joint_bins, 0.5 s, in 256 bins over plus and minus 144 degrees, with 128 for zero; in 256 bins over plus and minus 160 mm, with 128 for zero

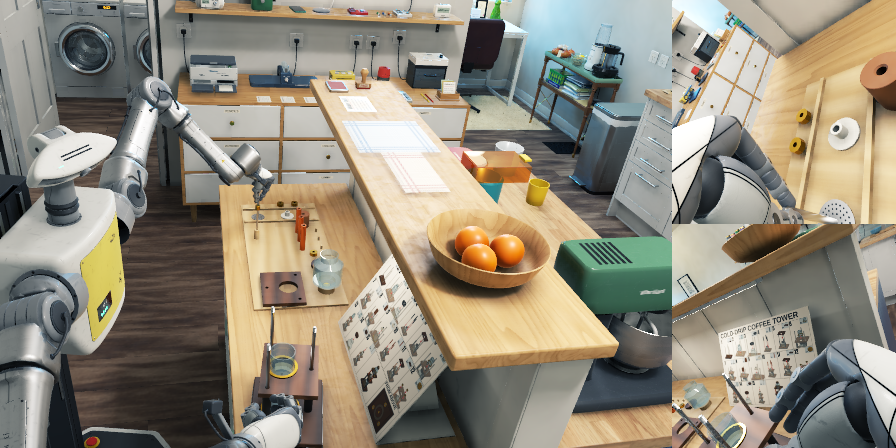R joints 20 69 3 88 -53 78 -169, 524 -359 1091, -29 82 -50, 94 33 0, 19, tips 16 33 134, 25 69 135, 6 68 135, -11 69 131. L joints 30 118 -73 113 50 -48 91, 374 768 888, -22 14 -97, -56 -83 0, 0, tips 17 -41 134, 17 -61 136, 7 -48 68, -11 -46 61. Torso joints 641. Base. Camera 591 -1080 1888, 3 86 -50, 100 1 8

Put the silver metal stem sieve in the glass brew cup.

128 128 128 128 128 128 128 47 128 128 128 128 128 128 128 128 128 128 128 128 129 129 129 128 130 128 126 0 128 128 128 128 128 128 128 127 128 128 127 127 128 128 128 128
